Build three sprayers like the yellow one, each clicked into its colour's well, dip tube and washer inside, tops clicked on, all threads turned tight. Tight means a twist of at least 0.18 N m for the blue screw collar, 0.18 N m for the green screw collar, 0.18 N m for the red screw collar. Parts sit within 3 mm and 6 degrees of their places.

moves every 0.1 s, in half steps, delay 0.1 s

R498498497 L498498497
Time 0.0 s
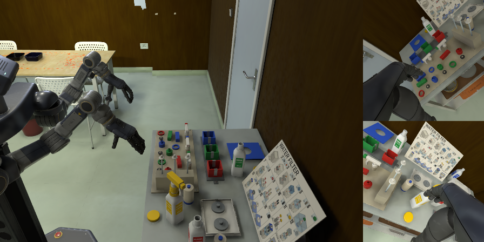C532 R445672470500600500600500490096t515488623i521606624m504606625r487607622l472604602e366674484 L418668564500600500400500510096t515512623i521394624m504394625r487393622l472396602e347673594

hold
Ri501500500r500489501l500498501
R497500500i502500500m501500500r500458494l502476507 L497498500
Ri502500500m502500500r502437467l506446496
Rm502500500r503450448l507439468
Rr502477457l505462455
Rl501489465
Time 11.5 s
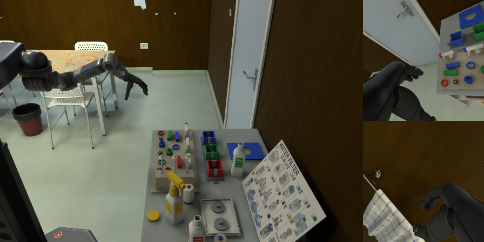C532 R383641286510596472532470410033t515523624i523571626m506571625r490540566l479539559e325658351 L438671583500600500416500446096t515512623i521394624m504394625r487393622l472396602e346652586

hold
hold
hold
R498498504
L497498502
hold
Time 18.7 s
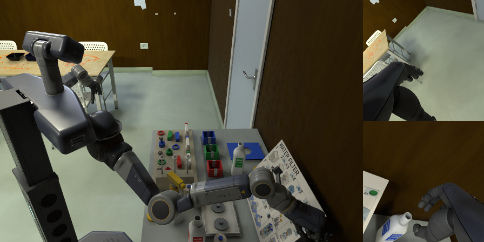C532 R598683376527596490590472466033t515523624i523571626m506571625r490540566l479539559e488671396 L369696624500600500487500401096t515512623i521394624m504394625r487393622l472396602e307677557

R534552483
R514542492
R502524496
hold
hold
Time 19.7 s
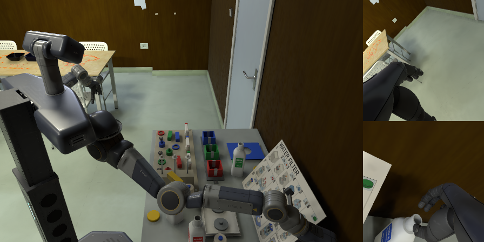C532 R607700372527596490589471466033t515523624i523571626m506571625r490540566l479539559e493669401 L369696624500600500487500401096t515512623i521394624m504394625r487393622l472396602e307677557

R497530500t500505500i500494500m500495500
R497520500t500505500i500494500m500495500
Rt500504500i500494500m500495500
R497502500t500499500i500499500m500495500
Rt500504499i500497499m500498499
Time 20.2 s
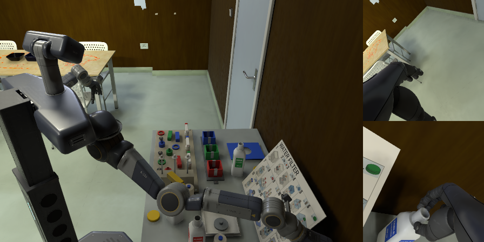C532 R606706372527596490589471466023t515527625i524565626m506565626r490540566l479539559e493671402 L369696624500600500487500401096t515512623i521394624m504394625r487393622l472396602e307677557

Rt501512497i499494498m500496498r500500498l500500498
Rt502520494i499490497m500493497r500500497
Rt502514496i499493498m500495498r500500497l501500497
Ri499492498m500494498r500500497
Rr500500497l501501498
R499498498r500500497l500500498
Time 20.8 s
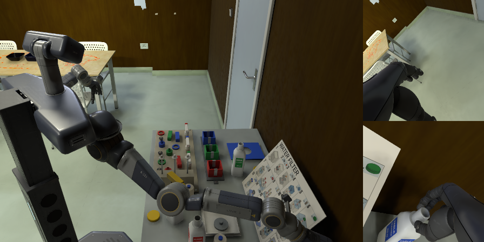C532 R606706372527596490589471466020t515530624i524564626m506565625r490540562l479539556e493671402 L369696624500600500487500401096t515512623i521394624m504394625r487393622l472396602e307677557

R499490498e500488497 L499492498e500492500
R499476498t501512497r500501497l500500498e500474497 L499476498e500476500
R499458498e500462500 L497460500e501462502
R497446500e500456500 L497450500e501454504
R497444500r500501498l500501498e500456500 L497450500e501454504
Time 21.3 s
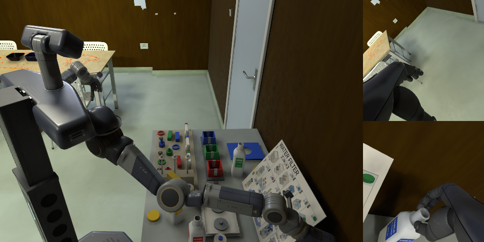C532 R606700372527596490589471466020t515529624i524563626m506564625r490541558l479540553e493666402 L369689624500600500487500401096t515512623i521394624m504394625r487393622l472396602e307672557

R497454500e500458500 L497456500e501458502
R498458501e501458502 L497460500e501460502
R497458500m500495498r499502499l500501499e501458502 L497460500e501460502
R497456500e500458500 L497460500e500458500
R497458500e500458500 L497460500e500458500
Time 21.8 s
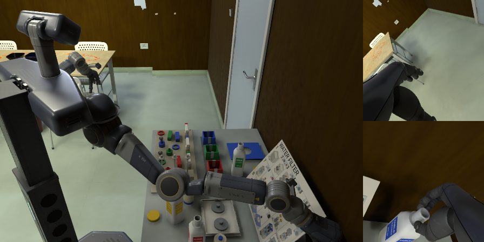C532 R606687372527596490589471466020t515529624i524563626m506564625r490542556l478541551e493655402 L369677624500600500487500401096t515512623i521394624m504394625r487393622l472396602e307661557

R497462500e501460502 L497466500e502462499
R497474500e501468504 L497476500e502470496
Re500484503
hold
hold
